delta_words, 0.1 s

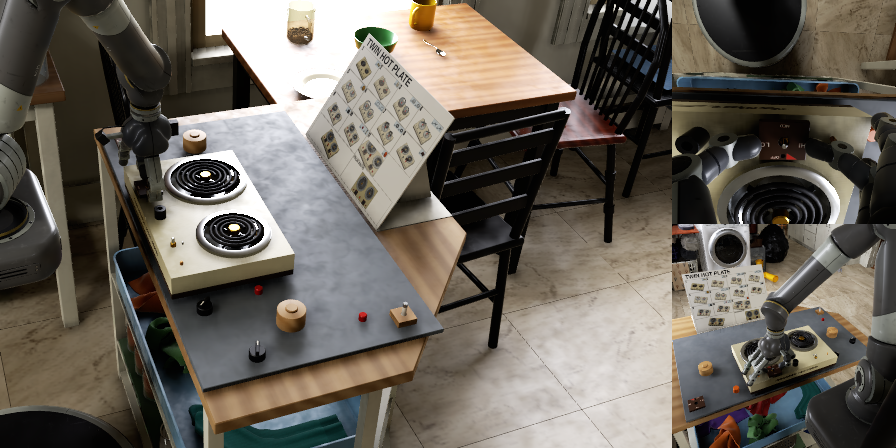R -310 1105 1585, -2 100 2, -39 -3 92, 46, tips 0 -37 159, 30 106 171, 0 33 161, -30 105 171. Base. Camera 2050, 5 59 80, 100 -8 0

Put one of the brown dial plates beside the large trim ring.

R down 3 tipaway 0 close 15t500501500i500504497m500496499r500505497
